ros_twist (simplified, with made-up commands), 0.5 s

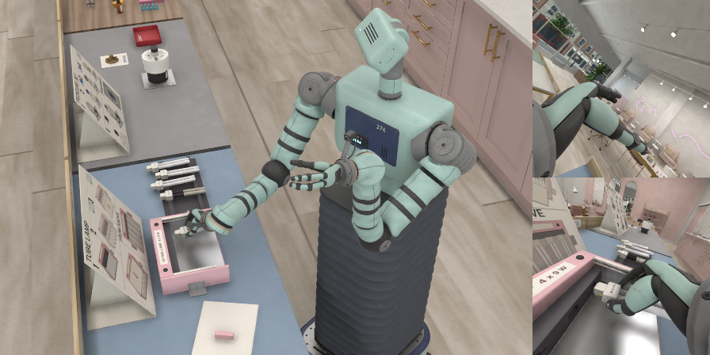R 495 -367 51, 36 -40 -84, -57 -81 13, 16, tips 13 20 104, 12 60 105, 5 37 53. L 525 113 566, 66 -74 12, -70 -67 -24, 81, tips 13 10 103, 18 -89 104, 3 -89 105. Base. Camera 1398 911 1514, -54 -55 -63, -70 71 -2

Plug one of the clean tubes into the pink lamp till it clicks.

right_twist: {linear: {x: 0.003, y: -0.020, z: -0.026}, angular: {x: -0.09, y: -0.09, z: -0.03}}
right_gripper: {position: 0.001}
right_thumb: {thumb_x: 0.000, thumb_y: 0.000, thumb_z: 0.000}
right_index: {index_x: 0.000, index_y: 0.000, index_z: 0.000}
right_middle: {middle_x: 0.000, middle_y: 0.000, middle_z: 0.000}
left_twist: {linear: {x: 0.000, y: 0.000, z: 0.000}, angular: {x: 0.00, y: 0.00, z: 0.00}}
left_gripper: {position: 0.081}
left_thumb: {thumb_x: 0.000, thumb_y: 0.000, thumb_z: 0.000}
left_index: {index_x: 0.000, index_y: 0.000, index_z: 0.000}
left_middle: {middle_x: 0.000, middle_y: 0.000, middle_z: 0.000}
cmd_vel: {linear: {x: 0.000, y: 0.000}, angular: {z: 0.000}}
